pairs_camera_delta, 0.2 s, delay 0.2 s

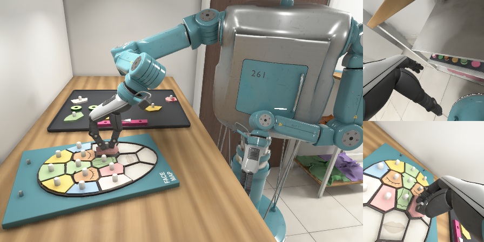R -197 60 631, -6 91 41, -100 -3 -8, 4, tips 15 36 124, 25 54 126, 7 56 125. L 220 213 829, -1 84 54, 31 -51 80, 96, tips 15 12 123, 21 -106 124, 4 -106 125. Base. Camera 1181, 6 -91 -42

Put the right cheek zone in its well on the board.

R: position x=-1 y=+9 z=+5 rotation rx=+0.3 ry=+0.6 rz=-0.2 grip=-3 thumb thumb_x=+2 thumb_y=+7 thumb_z=-2 index index_x=-1 index_y=-3 index_z=-2 middle middle_x=+0 middle_y=-3 middle_z=-1 | base forward=+0 left=+0 turn_left=+0.0
